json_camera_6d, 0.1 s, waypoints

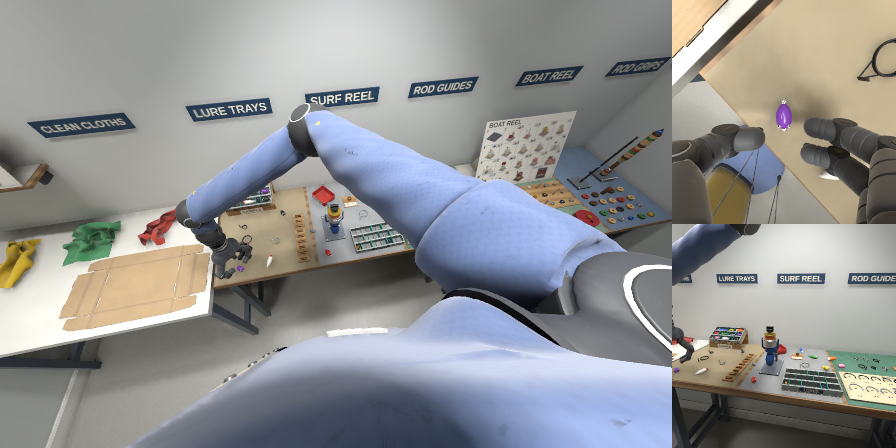R -411 176 946, 0 56 83, 50 -72 48, 37, tips 0 -31 158, 15 29 160, -15 29 160. Head -15 56. Camera 937, 0 -55 -83
{"arm": {"position": [-0.411, 0.176, 0.946], "rotation": [-0.868, -0.410, 0.281, 0.497, -0.720, 0.485], "gripper": 0.037, "thumb": [0.000, -0.031, 0.158], "index": [0.015, 0.029, 0.160], "middle": [-0.015, 0.029, 0.160]}, "head": [-0.263, 0.979]}

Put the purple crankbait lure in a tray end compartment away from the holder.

{"arm": {"position": [-0.412, 0.179, 0.951], "rotation": [-0.867, -0.411, 0.282, 0.498, -0.716, 0.489], "gripper": 0.036, "thumb": [0.000, -0.028, 0.158], "index": [0.015, 0.026, 0.160], "middle": [-0.015, 0.026, 0.160]}, "head": [-0.261, 0.979]}
